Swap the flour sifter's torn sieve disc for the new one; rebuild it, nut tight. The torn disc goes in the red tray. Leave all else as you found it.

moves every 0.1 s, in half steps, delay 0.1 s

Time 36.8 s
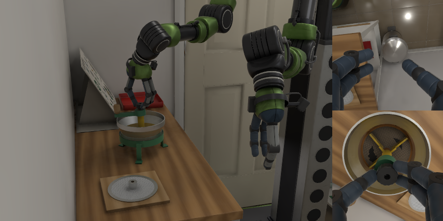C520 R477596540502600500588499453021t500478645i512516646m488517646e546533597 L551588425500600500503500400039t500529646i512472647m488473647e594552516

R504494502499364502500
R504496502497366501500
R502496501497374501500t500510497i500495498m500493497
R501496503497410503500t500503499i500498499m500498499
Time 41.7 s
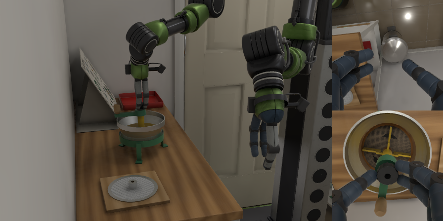C520 R477596539500600500525500403024t500477645i512518646m488519646e536519587 L551589425500600500503500400039t500529646i512472647m488473647e594552516

R503496503499374502500t500507497i500495498m500495498
R503496503499366502500t500508497i500495498m500495498
R504496502499366502500t500510497i500494498m500494498
R504496502499366502500i500494498m500493498
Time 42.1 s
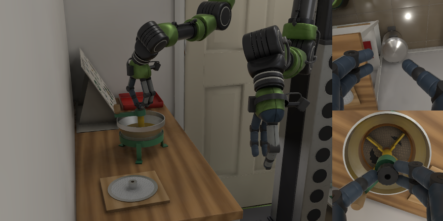C520 R477596540501600499577499437021t500479644i512517645m488518646e545532596 L551588426500600500503500400039t500529646i512472647m488473647e594552516

R504496502498364504500t500511497i500493498
R503496503498364504500
R503496503497364503500
R501496503497388503500t500506498i500497499m500497499
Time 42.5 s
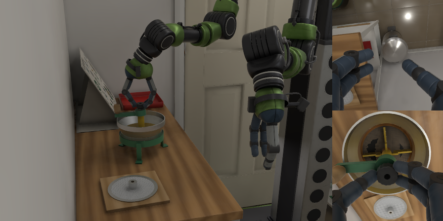C520 R477596539501600500600499510021t500478645i512516645m488517646e551541607 L551588425500600500503500400039t500529646i512472647m488473647e594552516

R501496503497432503500t500501500i500501500m500501500
R504496502497494501500t500499500i500502500m500502500
R504496502498556499500t500497500i500503500m500503500
R504498502498600499500
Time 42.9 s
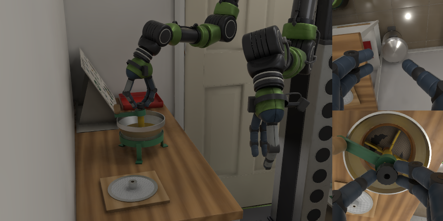C520 R477595540500600500585500553023t500477645i512517646m488518646e552544611 L551588425500600500503500400039t500529646i512472647m488473647e594552516

R501498503500624500500
R499498502502632501500
R499498502502634501500t500501499
R499496502501634503500
